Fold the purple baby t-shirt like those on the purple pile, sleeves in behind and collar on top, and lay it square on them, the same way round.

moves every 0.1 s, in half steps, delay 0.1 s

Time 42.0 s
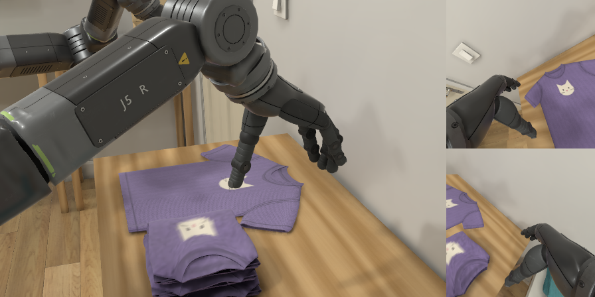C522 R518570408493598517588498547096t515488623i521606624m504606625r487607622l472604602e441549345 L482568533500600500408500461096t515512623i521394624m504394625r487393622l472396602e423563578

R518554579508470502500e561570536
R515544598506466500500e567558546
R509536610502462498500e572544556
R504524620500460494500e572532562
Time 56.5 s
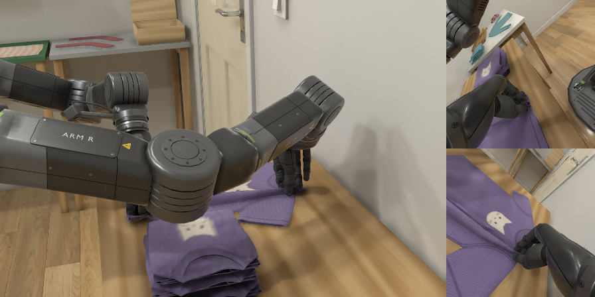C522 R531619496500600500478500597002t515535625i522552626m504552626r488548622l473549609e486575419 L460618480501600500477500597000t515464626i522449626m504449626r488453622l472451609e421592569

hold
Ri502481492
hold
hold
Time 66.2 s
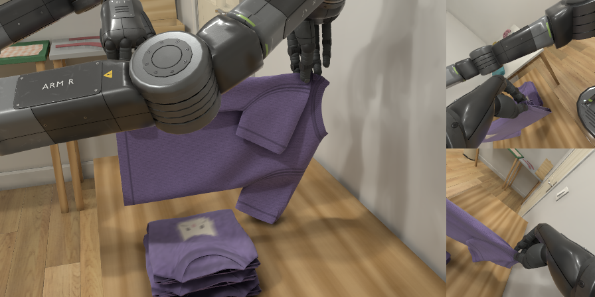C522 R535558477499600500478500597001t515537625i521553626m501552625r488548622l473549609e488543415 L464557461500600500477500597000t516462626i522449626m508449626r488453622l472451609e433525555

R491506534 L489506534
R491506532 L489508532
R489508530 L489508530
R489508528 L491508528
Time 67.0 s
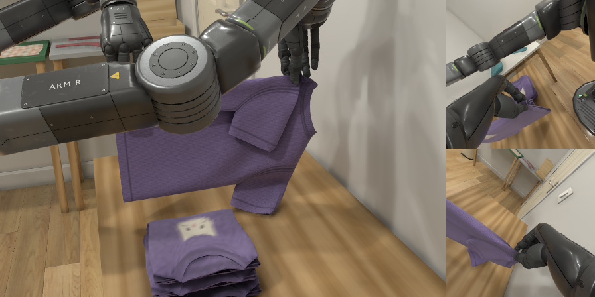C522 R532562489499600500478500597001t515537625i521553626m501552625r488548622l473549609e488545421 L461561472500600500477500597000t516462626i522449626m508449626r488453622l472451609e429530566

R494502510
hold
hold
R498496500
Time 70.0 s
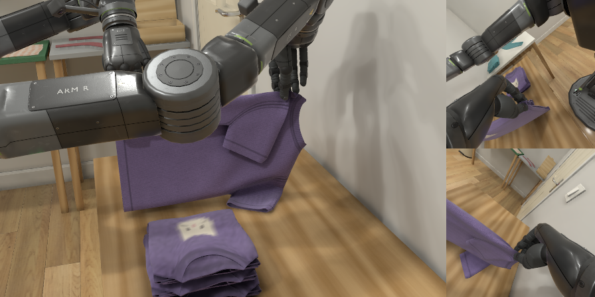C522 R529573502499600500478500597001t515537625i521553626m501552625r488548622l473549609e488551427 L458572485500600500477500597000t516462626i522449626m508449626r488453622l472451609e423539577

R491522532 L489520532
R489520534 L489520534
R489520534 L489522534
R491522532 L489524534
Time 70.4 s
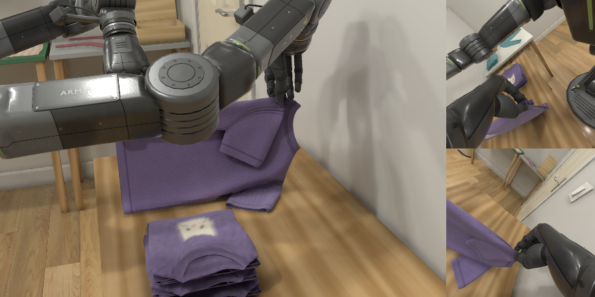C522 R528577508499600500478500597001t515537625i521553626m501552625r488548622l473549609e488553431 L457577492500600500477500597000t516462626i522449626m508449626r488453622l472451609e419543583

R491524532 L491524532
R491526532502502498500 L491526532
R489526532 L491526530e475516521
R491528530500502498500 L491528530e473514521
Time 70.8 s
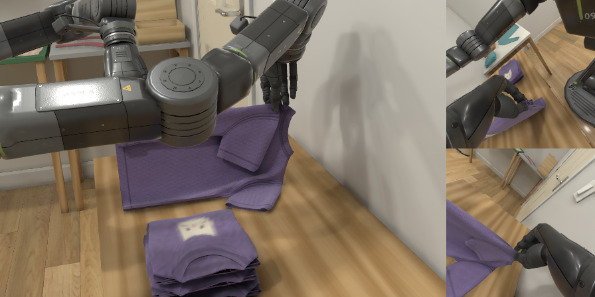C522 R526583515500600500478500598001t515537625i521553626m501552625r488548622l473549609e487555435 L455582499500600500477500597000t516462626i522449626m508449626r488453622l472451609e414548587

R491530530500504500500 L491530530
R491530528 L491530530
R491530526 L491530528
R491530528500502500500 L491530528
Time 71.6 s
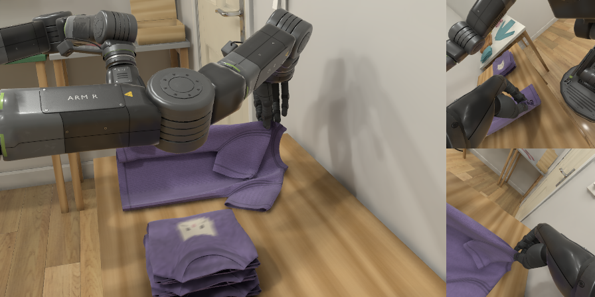C522 R523596527500600500482500598001t515537625i521553626m501552625r488548622l473549609e485561443 L452595511500600500477500597000t516462626i522449626m508449626r488453622l472451609e403555595

R493526526502504500500 L493526526
R491526526502504500500 L493526526
R493524522500506500500 L493526524
R491524522 L491526522
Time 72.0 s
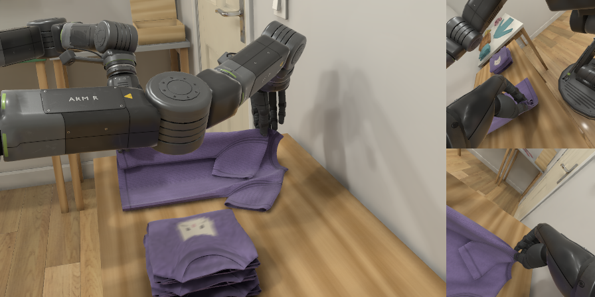C522 R522602533500600500485500599001t515537625i521553626m501552625r488548622l473549609e484563447 L451601516500600500477500597000t516462626i523449626m508449626r488453622l472451609e397559597

R493522522500504498500 L491524522
R493522522500504500500 L493522522
R493520520500504500500 L493520520
R493522518500504500500 L493520518e482502505
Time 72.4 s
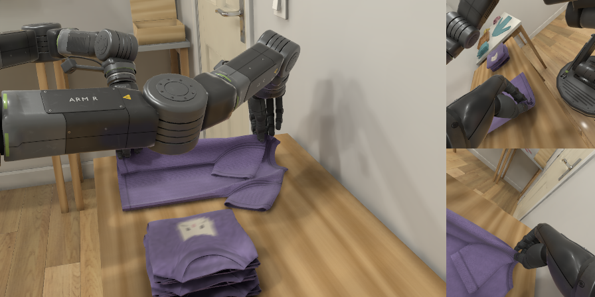C522 R521607538500600500488500599001t514537625i521553626m501552625r488548622l473549609e482565451 L450606521500600500477500597000t516462626i523449626m508449626r488453622l472451609e393562599

R494520516502504498500 L493520518
R496516516502504498500 L496516516
R494516514 L496516514
R496512514500502500500 L496514512
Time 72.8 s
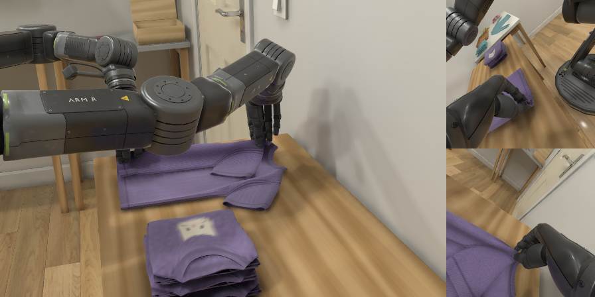C522 R520611541500600500490500600001t514537625i521553626m501552625r488548622l473549609e480566454 L449610525500600500477500597000t516462626i523449626m508449626r488453622l472451609e389562600

R496506506500502500500 L496508508
R498500500 L498502502
hold
R500498496
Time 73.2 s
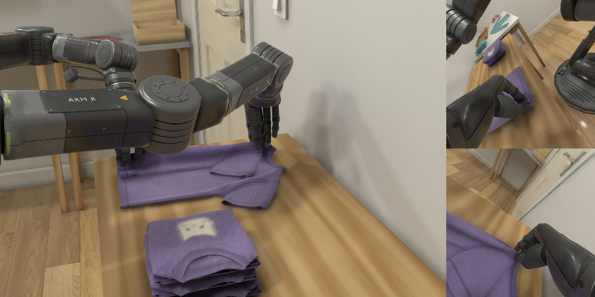C522 R520613543500600500491500600001t514537625i521553626m501552625r488548622l473549609e479567457 L449612527500600500477500597000t516462626i523449626m508449626r488453622l472451609e387563601

hold
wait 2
R500496496 L500498496
R500496494
L500498496
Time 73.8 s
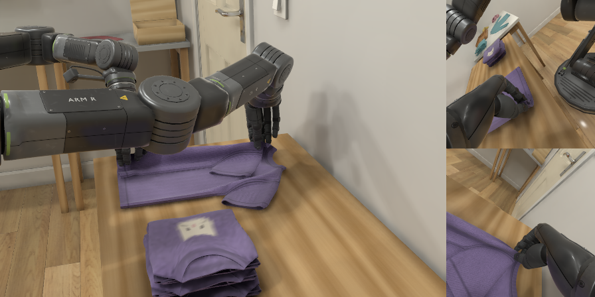C522 R520613543500600500491500600001t514537625i521553626m501552625r488548622l473549609e479567457 L449612527500600500477500597000t516462626i523449626m508449626r488453622l472451609e387563601

hold
hold
R496500500500502498500 L498500500
R496504504500504494500 L498504504
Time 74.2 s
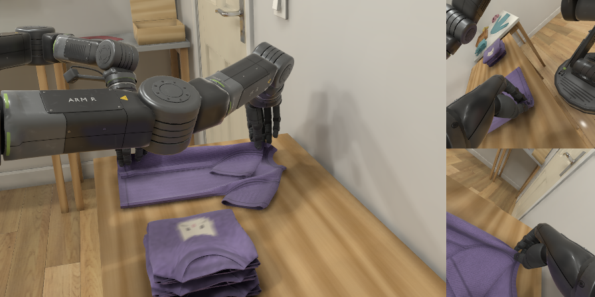C522 R520613543500600500491500600001t514537625i521553626m501552625r488548622l473549609e479567457 L449612526500600500477500597000t516462626i523449626m508449626r488453622l472451609e388564601

R496506508500506490500 L496506510
R494506512500506488500 L496508512
R492504514500506488500 L496508512
R492506514500506488500 L496506512
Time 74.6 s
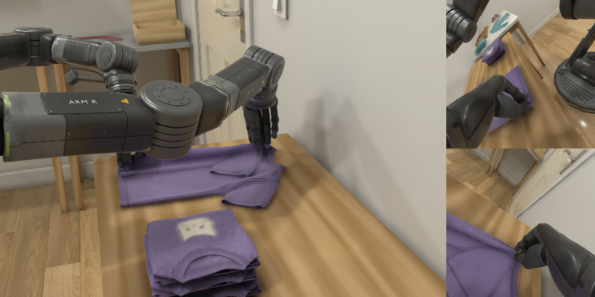C522 R519614545507600500495501600001t514537625i521553626m501552626r488548622l473549609e480568455 L448614529500600500477500597000t516462626i523449626m508449626r488453622l472451609e386564601

R494504514502506486500 L494504514
R494504514502506488500 L494504516
R494502514500506490500 L494504514
R494502514500504490500 L496502514
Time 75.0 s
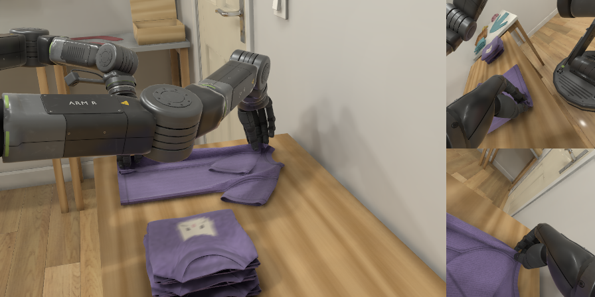C522 R518615548515599500499500600001t514537625i521553626m501552626r488548622l473549609e480569454 L448616532500600500477500597000t516462626i523449626m508449626r488453622l472451609e383565602

R494500512500504490500 L496500512
R496498510 L498500510
R496498506500502496500 L498498504
hold
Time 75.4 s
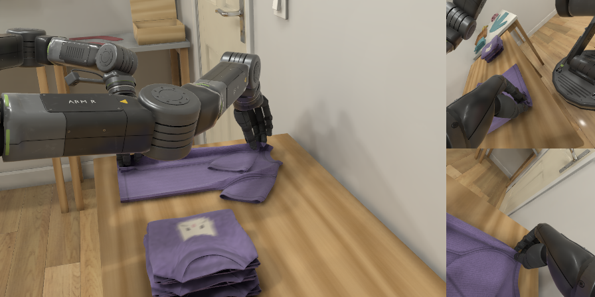C522 R518616551520598499501500600001t514537625i521553626m501552626r488548622l473549609e479569456 L447616535500600500477500597000t516462626i523449626m508449626r488453622l472451609e381565602

L498498498
hold
hold
R498496500t506539479i498478489m504491494r500501500l499502500 L498498502t504459478i496522489m497510494r500498500l500498501
R498496506500502498500t503519491i499494496m503501497r499511501l498510501 L496496506t501480490i498503498m496499497r499488501l498491501
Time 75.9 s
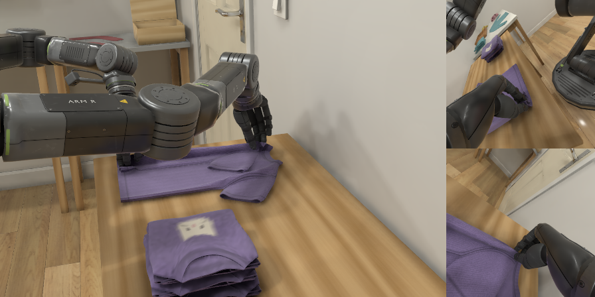C522 R518616551521598499502500600001t514537625i521553626m501552626r488548622l473549609e479569456 L447616535500600500477500597000t516462626i523449626m508449626r488453622l472451609e381565602

R496496510500504496500t501494499i500513500m501513500r499521500l497520501 L496496510t499506498i499487500m496484500r499479500l499481501
R496496510500504496500t500484500i500518499m500514499r500522500l500521500e498490512 L496494510t499517499i499482500m498481500r499478500l500480500
R496492512500504496500t501481501i500519499m500517500e496486512 L496494512t500522500i499479499m498482500r501486499l501487499
R496490514500504496500t500486501i500512499m501510500r501507499l501508499e493484518 L496492514t500516501i499488499m499490500r501493499l501492499
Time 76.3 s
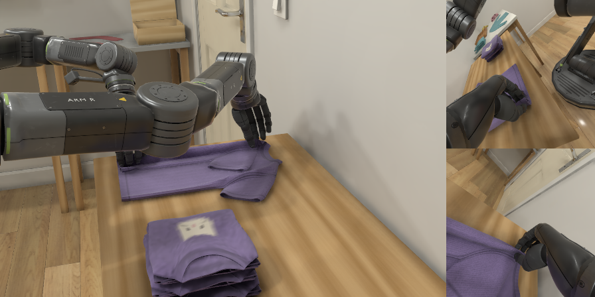C522 R517616553523597499504500600014t515534624i521562626m503563625r487566622l470566610e479568457 L446616537500600500477500597012t515465623i521439626m504437625r486435622l471434610e379565603

R494488514500504496500t500496500i500504500l501504500e494484516 L496488514t500505500i500496499m500497500l501495499
R494488510500504496500i500499500m500500501l501502500e496482512 L496486512i500502500
R496486504500504496500m500499500 L498486506t500498500
R496484502i500499500 L500486502i500501500
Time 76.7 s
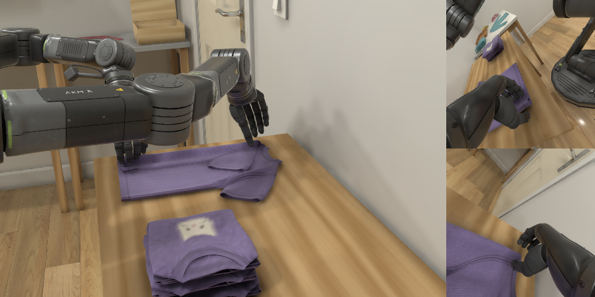C522 R517614556525597498507500600037t515521624i521573625m504573625r488572621l472574610e478565460 L446614540500600500477500597037t515479624i521427625m504428625r487428621l472426609e377564603

R498484500500502498500 L498484500
R498482500500502498500 L498482500
R498482498500504498500 L498482500
R498480498500504498500 L500480500
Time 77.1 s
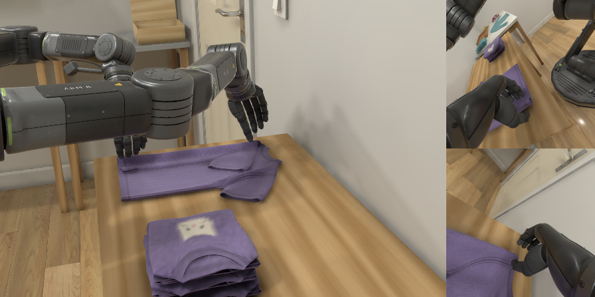C522 R517611557527596497508500600035t515522624i521572625m504572625r488572621l472574609e478563460 L445611541500600500477500597035t515478624i521428625m504428625r487428621l472425609e376563603

R498480496 L498480500
R498480498500502498500 L498480500
R498480498500502498500 L498480498
R498482498500502498500 L500480498e504488500
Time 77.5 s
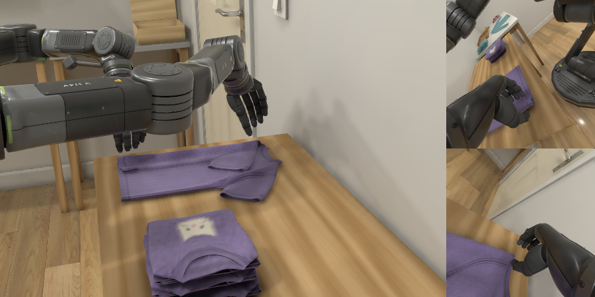C522 R516608557528596497510500599035t515522624i521572625m504572625r488572621l472574609e478561460 L445608541500600500477500597035t515478624i521428625m504428625r487428621l472425609e376562604

R498482498500502498500 L500482498
R498484498 L500486498
L498490498
hold
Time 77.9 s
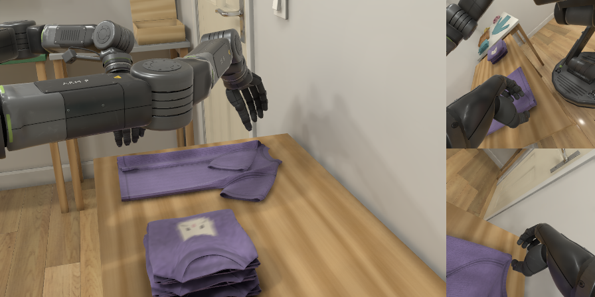C522 R516605557529596496512500599035t515522624i521572625m504572625r488572621l472574609e478559460 L445605541500600500477500597035t515478624i521428625m504428625r487428621l472425609e376560604

R500498496
hold
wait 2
R499492482500498502500t500502500i500498500m500499500r500498500l500499500 L502494488t500499500i500502500m500502500r500501500l500502500
R497488466500496504500t500505499 L503492478t500495500m500501500
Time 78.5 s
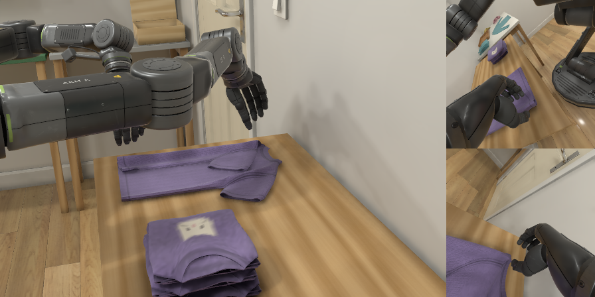C522 R516605557529596496512500599035t515522624i521572625m504572625r488572621l472574609e478559460 L445604541500600500477500597035t515478624i521428625m504428625r487428621l472425609e376560604

R499486452502494506500t500501500i500499500 L505490468t500499500i500501500m500501500
R500488448502492506500t500505499i500498500m500499500 L507490466t500495500i500503500m500501500
R500488442500492508500t501510498i500495499m500497499e520498443 L507492464t500501500i501500500
R498488440500490510500t500499500i500500501m500500501 L507492462t500501500
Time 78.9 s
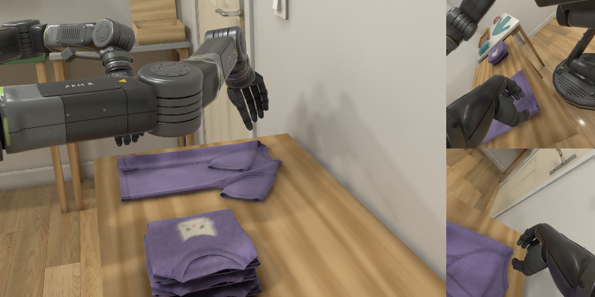C522 R516603549526597498508500600031t515524624i521570625m504571625r488571621l472573609e483559451 L446603536500600500477500597031t515475624i521430625m504429625r487429621l472427609e380560603

R498488438500490510500t500496501i500502500 L505494460i500499500
R498494434500490510500m500501501 L505494458
R498494432500490510500i500501500 L507494456
R498496432500490510500 L509496456
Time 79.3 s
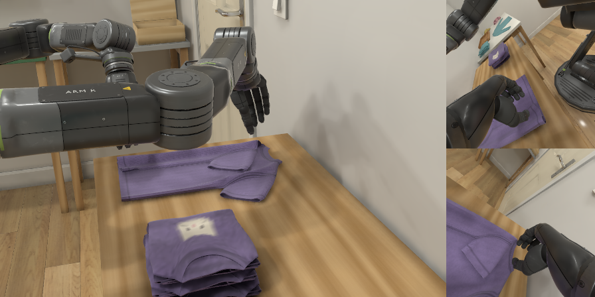C522 R516601537520598499501501600031t515525624i521570625m504571626r488571621l472573609e486560439 L448602529500600500477500597031t515476624i521430625m504430625r487429621l472427609e386559602

R496496430500488512500 L507498454
R498496430500488512500 L507498456e536494487
R498498430500490510500e504506444 L507498454
R498502432500490510500e502506446 L507500456
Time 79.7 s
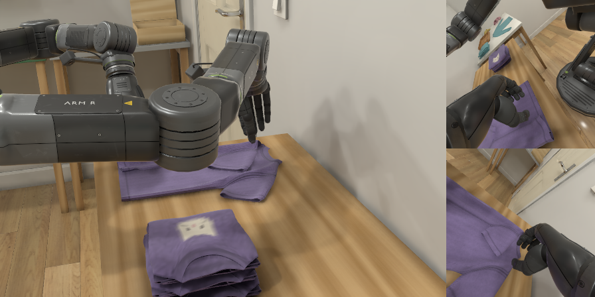C522 R516601524513599501493500600032t515524624i521570625m504570626r488571621l472573609e488562427 L450602520500600500477500597031t515476624i521430625m504430625r487429621l472427609e393559599

R496508436500490510500e499510452 L505508456
R496514438498490508500 L505514458
R496520442498490508500 L505518460
R496524444498490508500 L505520462
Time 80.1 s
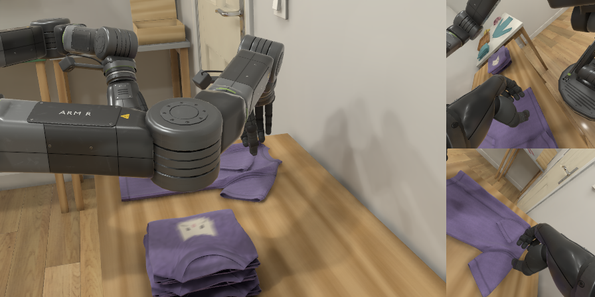C522 R515603511507600501486500599031t515524624i521570625m504570626r488571621l472573609e488564416 L452604512500600500477500597031t515476624i521430625m504430625r487429621l472427609e401559596

R498524448500492506500 L505520464
R497524452500492506500 L505520468
R495522460498494506500 L505520472
R497520466498494504500 L503518476
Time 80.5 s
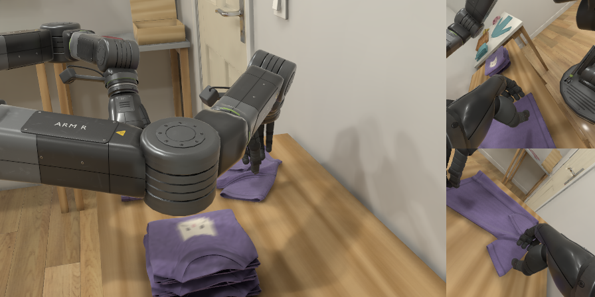C522 R515608500502600501480500598031t515524624i521570626m504570626r488571621l472573609e487568408 L453608504500600500477500597031t515476624i521430625m504430625r487429621l472427609e407561592

R497510480 L500510486
hold
R498498500
hold
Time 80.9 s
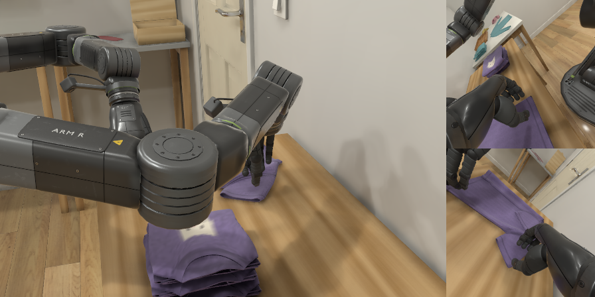C522 R514611495500600500477500597031t515524624i521570625m504570626r488571621l472573609e486570405 L454611501500600500477500597031t515476624i521430625m504430625r487429621l472427609e409563591

hold
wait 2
R498498502 L500498502
hold
hold
